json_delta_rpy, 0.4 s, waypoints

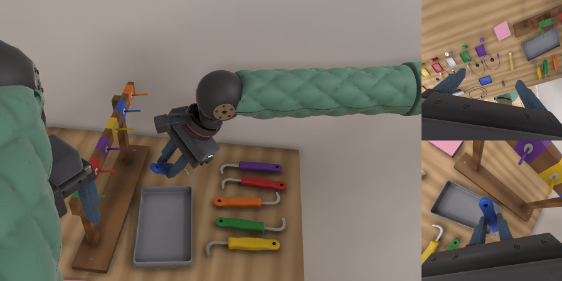R 928 146 133, 40 29 -87, 92 -17 37, 24. L 788 462 334, 0 0 -100, 0 -100 0, 110. Camera 465 563 744, 48 -58 -66, -76 -65 1

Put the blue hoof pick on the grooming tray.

{"right": {"position": {"x": -25.3, "y": 33.7, "z": -21.7}, "rotation": {"roll": -19.6, "pitch": 5.8, "yaw": 16.0}, "grip": 0.00}, "left": {"position": {"x": 0.1, "y": 0.0, "z": 0.0}, "rotation": {"roll": -0.1, "pitch": 0.0, "yaw": -0.1}}}
